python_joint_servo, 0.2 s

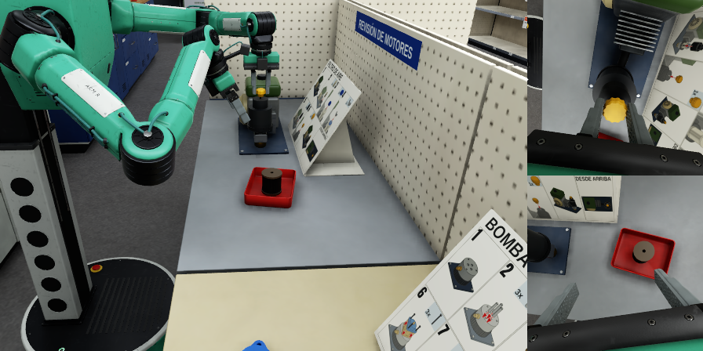R joints 58 38 -56 127 -128 100 57, 534 -131 228, 43 12 -89, 25 -97 -1, 110. L joints 81 30 -79 95 -98 98 155, 609 120 209, -1 1 -100, 100 4 -1, 32. Torso joints 731. Base. Camera 526 -1236 614, 6 88 -47, 100 -7 1
right.servo_j([1.012, 0.668, -0.980, 2.215, -2.229, 1.747, 0.994])
right.gripper.move(0.110)
left.servo_j([1.406, 0.532, -1.372, 1.654, -1.707, 1.708, 2.710])
left.gripper.move(0.032)
torso.move(0.731)
base.move(0.000, 0.000, 0.000)

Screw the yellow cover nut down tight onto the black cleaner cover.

left.servo_j([1.399, 0.533, -1.376, 1.656, -1.715, 1.701, 2.711])
left.gripper.move(0.000)
